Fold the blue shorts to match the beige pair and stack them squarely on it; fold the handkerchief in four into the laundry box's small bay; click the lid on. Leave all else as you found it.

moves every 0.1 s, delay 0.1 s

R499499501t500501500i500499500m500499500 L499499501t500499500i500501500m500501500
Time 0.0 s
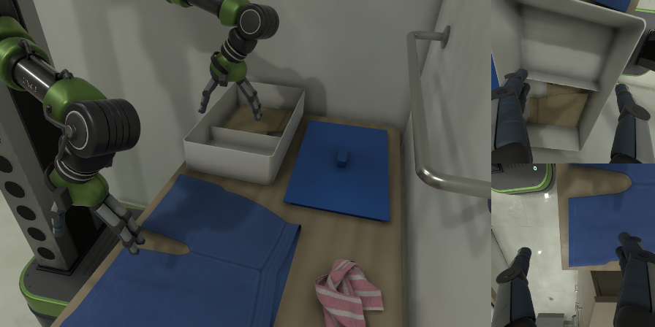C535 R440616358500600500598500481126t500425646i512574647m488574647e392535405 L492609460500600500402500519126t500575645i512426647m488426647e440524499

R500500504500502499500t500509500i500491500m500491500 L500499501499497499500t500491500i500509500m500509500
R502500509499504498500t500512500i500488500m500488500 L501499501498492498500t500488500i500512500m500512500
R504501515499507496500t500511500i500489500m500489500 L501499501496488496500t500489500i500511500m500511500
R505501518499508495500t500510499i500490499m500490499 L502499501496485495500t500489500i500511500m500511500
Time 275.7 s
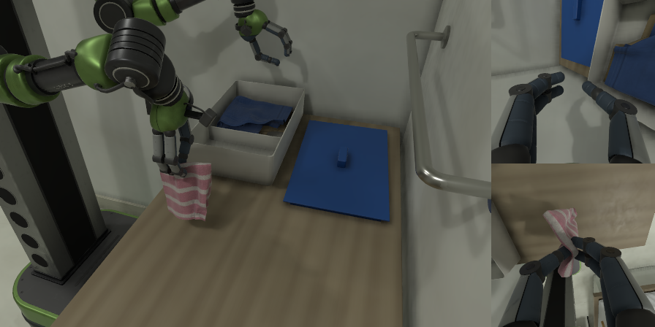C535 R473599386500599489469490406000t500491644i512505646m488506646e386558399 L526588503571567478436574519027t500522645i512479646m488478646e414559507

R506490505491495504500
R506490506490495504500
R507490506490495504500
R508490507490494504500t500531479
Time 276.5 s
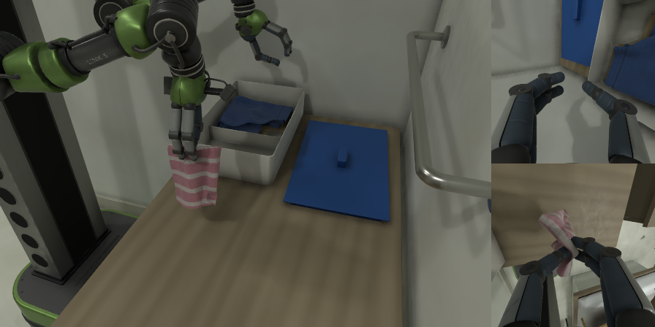C535 R478592390494594465484465408000t500492644i512505646m488506646e396556401 L526588503571567478436574519027t500522645i512479646m488478646e414559507

R510490511492487500500
R511490512492486500500
R512491513492486500500
R512491514492486500500
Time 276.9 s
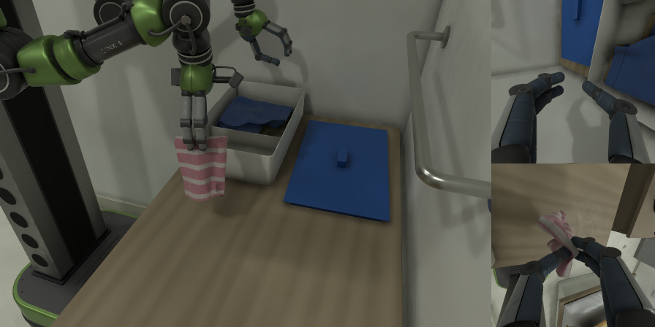C535 R482589394501589455498455411000t500492644i512505646m488506646e399555403 L526588503571567478436574519027t500522645i512479646m488478646e414559507

R512492515491486500500
R512493516491486500500
R512494517491485499500
R512494517493485499500
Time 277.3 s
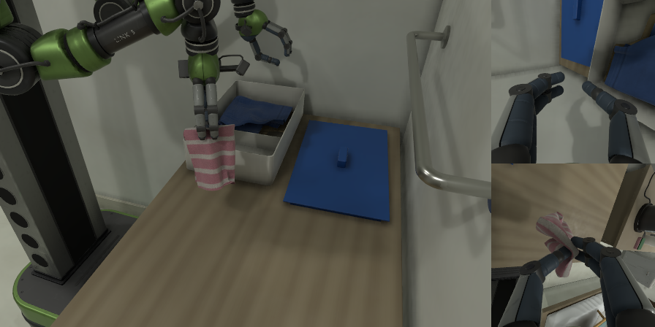C535 R487587399509584447513446417000t500492644i512505647m488506646e402554406 L526588504571567478436574519027t500522645i512479646m488478646e414559507

R511496517494484499500
R511496516496483499500
R510497516497483499500
R511496517498483498500
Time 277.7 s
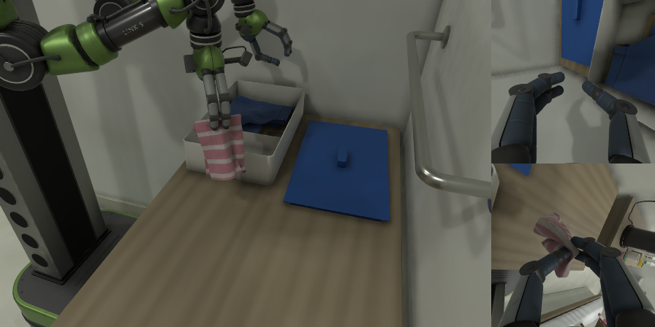C535 R492585405521580444528440425000t500492644i512505647m488506646e403554408 L526588504571567478436574519027t500522645i512479646m488478646e414559507

R510497518498483498500
R510497518498483498500
R510498519498483499500
R510498519498483499500
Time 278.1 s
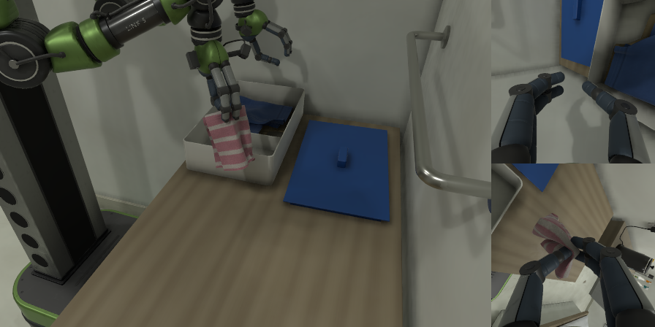C535 R496584412534578447541437434000t500492644i512505646m488506646e404554410 L526588504571567478436574519027t500522645i512479646m488478646e414559507

R510499519497483498500
R509499519498483498500
R509499521499483499500
R509499522500484500500
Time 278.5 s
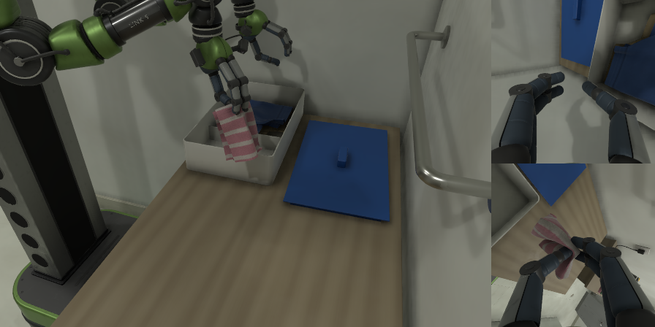C535 R500584419545576453553435445000t500492644i512505646m488506646e404553412 L526588504571567478436574519027t500522645i512479646m488478646e414559507

R509500523500484500500
R509500523500485500500
R509500523500485500500
R508500523501486500500
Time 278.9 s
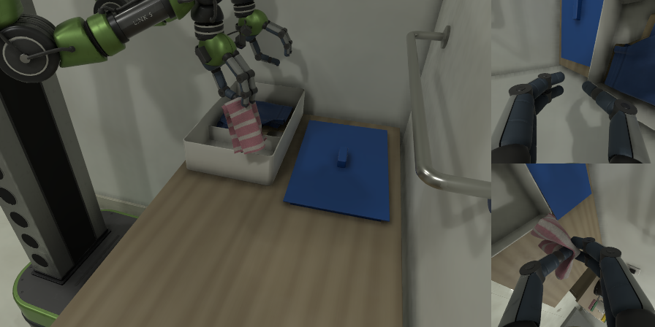C535 R503584427553576463562435456000t500492644i512504646m488506646e406552414 L526588504571567478436574519027t500522645i512479646m488478646e414559507

R508501522501486500500
R507502520501487501500
R507502519500487501500
R506502517501489501500
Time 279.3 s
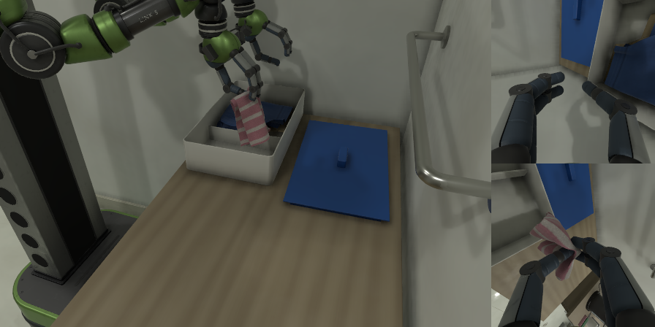C535 R506585435558577472569436467000t500493643i512504646m488506646e408551416 L526588504571567478436574519027t500522645i512479646m488478646e414559507

R505504515501492501500
R504506513501495501500
R504509512501496501500
R504511511501497501500
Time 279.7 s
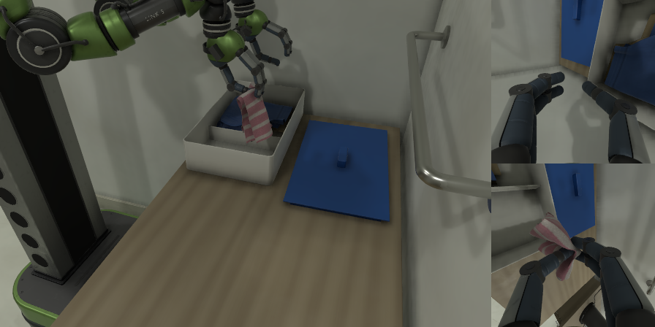C535 R509587441559578478573437473000t500493643i512504646m488506646e410550417 L526588504571567478436574519027t500522645i512479646m488478646e414559507

R503512510500497501500
R502512509500497501500
R502511507500497501500
R501507504
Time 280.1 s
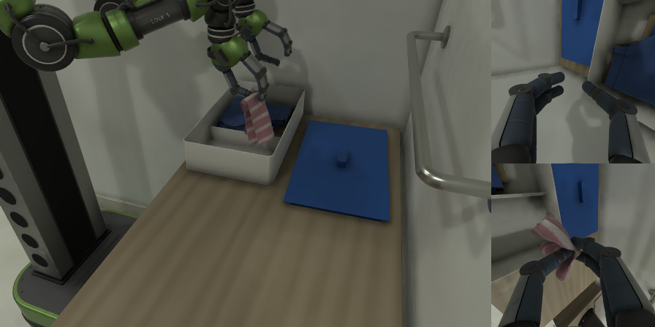C535 R510591445559578481575438476000t500493643i512504646m488506646e411549419 L526588504571567478436574519027t500522645i512479646m488478646e414559507

R500503502
hold
hold
hold
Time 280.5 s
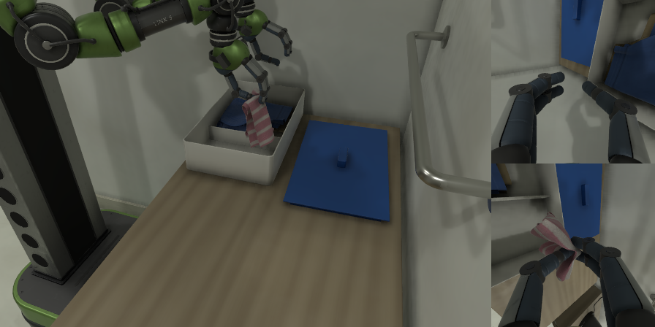C535 R510593446559579482575438477000t500493643i512504646m488506646e412549419 L526588504571567478436574519027t500522645i512479646m488478646e414559507

hold
hold
hold
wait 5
R500501499501500501500
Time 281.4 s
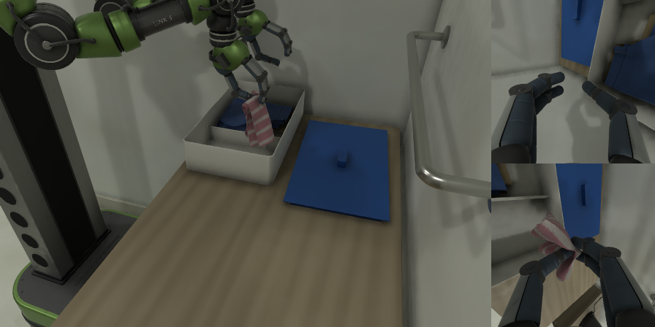C535 R510593446559579482575438477000t500493643i512504646m488506646e412549419 L526588504571567478436574519027t500522645i512479646m488478646e414559507

R501504499501500503500
R501507499502500504500
R501509499502500505500
R502510499502500505500
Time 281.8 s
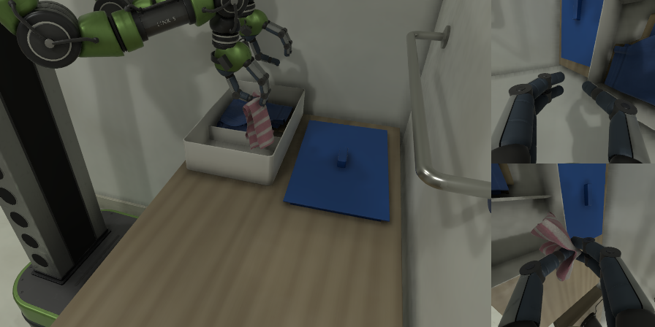C535 R511595446555581483578442476000t500493643i512504646m488506646e414548419 L526588504571567478436574519027t500522645i512479646m488478646e414559507

R503510499502500506500
R504511499502500506500
R504513498503500507500
R504513498503500507500
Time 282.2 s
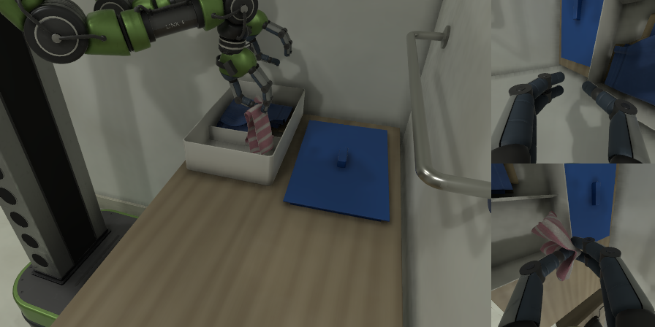C535 R513599446549586485582448474000t500493643i512504646m488506646e418546419 L526588504571567478436574519027t500522645i512479646m488478646e414559507

R504514498503500507500
R504513498502500507500
R504513499502499507500
R504512499503499507500
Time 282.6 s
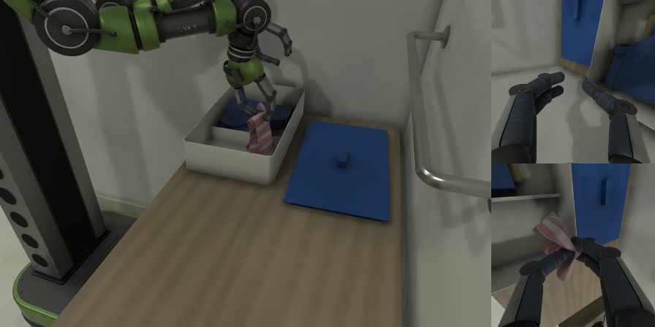C535 R514604445541590487586457473000t500493643i512504646m488506646e424542420 L526588504571567478436574519027t500522645i512479646m488478646e414559507

R503512499503500506500
R503511498502500506500
R503509498502500505500
R502508498502500505500
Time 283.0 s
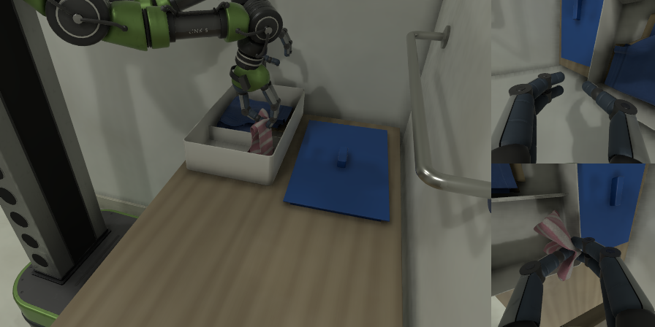C535 R516609445534593489589464473000t500493643i512504646m488506646e430537420 L526588504571567478436574519027t500522645i512479646m488478646e414559507

R501506499502500504500
R501503499
hold
hold
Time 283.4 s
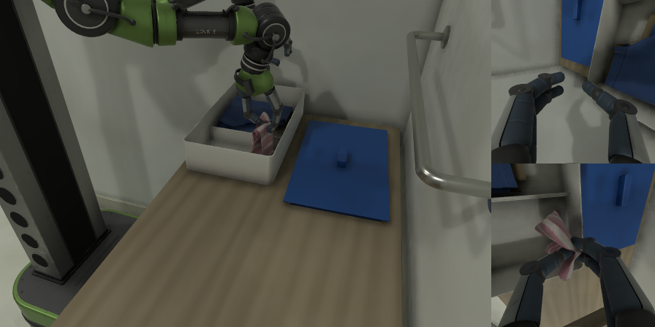C535 R516611445531595491590468472000t500493643i512504646m488506646e434534421 L526588504571567478436574519027t500522645i512479646m488478646e414559507

hold
hold
hold
hold
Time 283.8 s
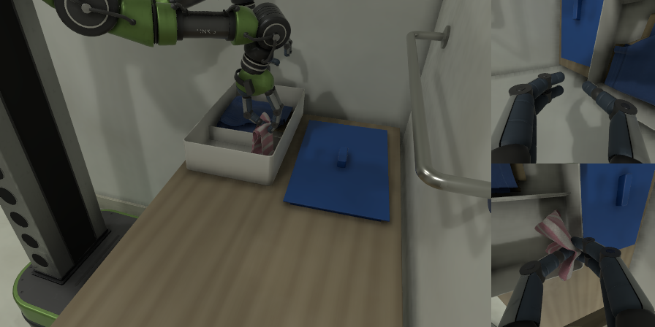C535 R516611445531595491590468472000t500493643i512504646m488506646e434534421 L526588504571567478436574519027t500522645i512479646m488478646e414559507

hold
hold
hold
R497498500498496500500
R495497501496492500500
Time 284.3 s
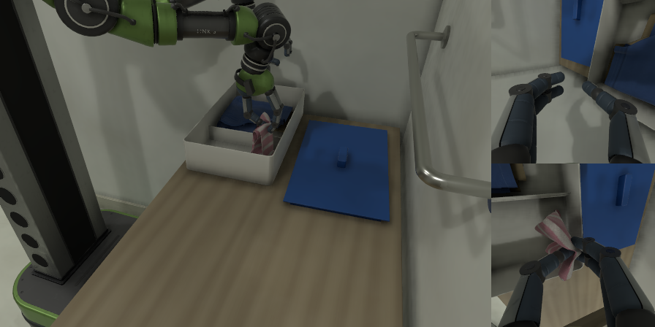C535 R516611445531595491591468473000t500493643i512504646m488506646e434534421 L526588504571567478436574519027t500522645i512479646m488478646e414559507

R494496502495489500500
R494495502495487500500
R493495502495486500500
R493495501494486500500
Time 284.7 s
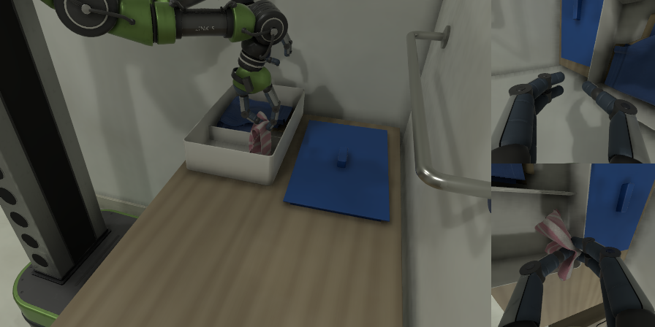C535 R515609446533594490593466489000t500493643i512504646m488506646e432535422 L526588504571567478436574519027t500522645i512479646m488478646e414559507

R493496501494486500500
R494495502494485500500
R494496502493484500500
R494495502493484500500
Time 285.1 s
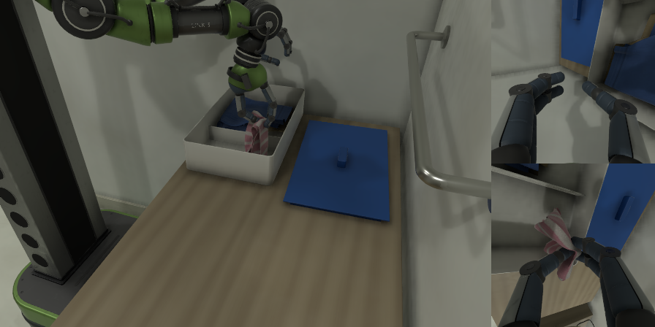C535 R513608446535593489594466508000t500493643i512504646m488506646e430537424 L526588504571567478436574519027t500522645i512479646m488478646e414559507

R494496501493484500500
R494496501493483500500
R495497501493483501500
R495497501493482502500
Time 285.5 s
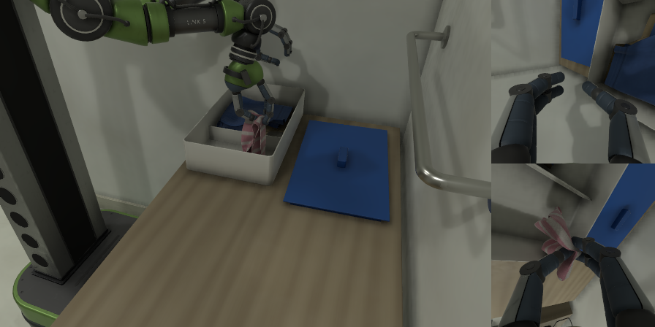C535 R511607447537592488590468530000t500493643i512504646m488506646e427538425 L526588504571567478436574519027t500522645i512479646m488478646e414559507

R496497501493482503500
R496497501493481503500
R496497501493481503500
R495497501493480504500
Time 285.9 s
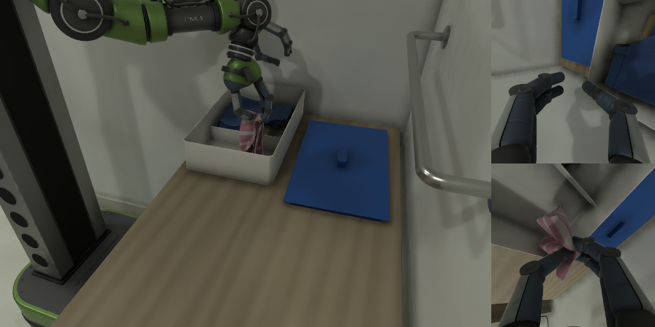C535 R510606447536593489582474552000t500493643i512504646m488506646e426538427 L526588504571567478436574519027t500522645i512479646m488478646e414559507

R495497500493480504500
R496497500493480504500
R496498500493480504500
R496498501493480504500
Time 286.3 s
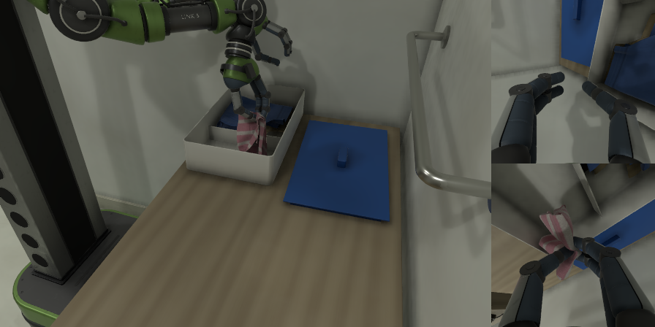C535 R509605448534593490567483572000t500493643i512504646m488506646e425539428 L526588504571567478436574519027t500522645i512479646m488478646e414559507

R496498501493479504500
R497498500493479503500
R498498500493479504500
R498498500493479504500
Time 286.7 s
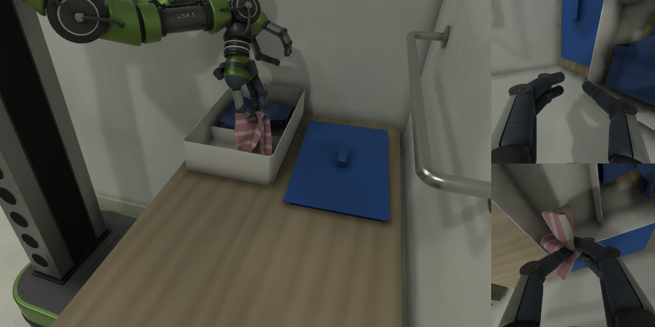C535 R508605448533594490547493588000t500493643i512504646m488506646e422540429 L526588504571567478436574519027t500522645i512479646m488478646e414559507

R498498500493478504500
R498499500493478503500
R499500499493478503500
R500499500494479503500
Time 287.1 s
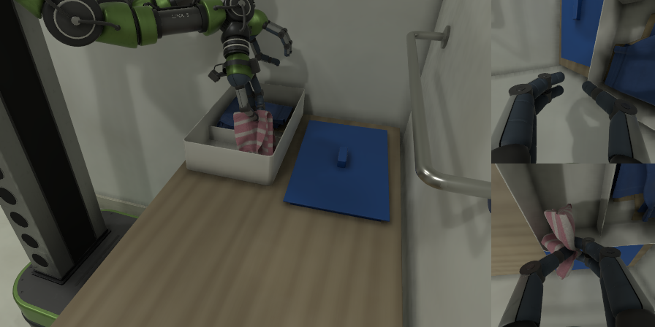C535 R508605448531595491523502597000t500493643i512504646m488506646e420542429 L526588504571567478436574519027t500522645i512479646m488478646e414559507

R500500499494479503500
R499500499494478504500
R499500499494478504500
R499499500494478503500
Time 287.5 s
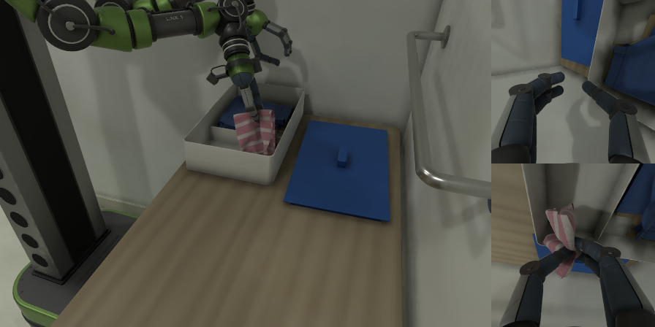C535 R508605448529595492496510599000t500493643i512504646m488506646e417544428 L526588504571567478436574519027t500522645i512479646m488478646e414559507

R499500500494479503500
R500500500495479503500
R500500499495480503500
R500501499495480503500
